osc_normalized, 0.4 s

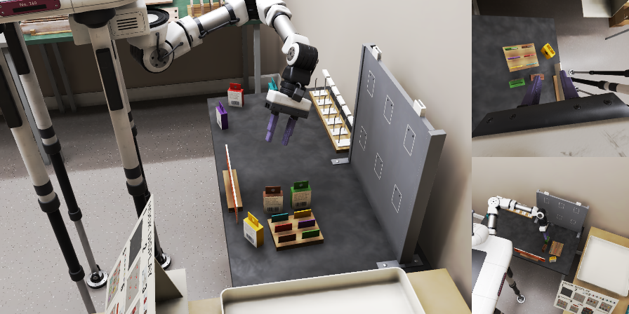R 512 -361 998, -40 -32 -86, -91 7 40, 37. Base. Camera 173 -1351 1769, 17 76 -62, 97 -26 -5

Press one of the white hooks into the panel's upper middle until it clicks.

[0.397, 0.437, -0.116, 0.077, -0.085, -0.025, 0.33, 0.000, 0.000, 0.000]
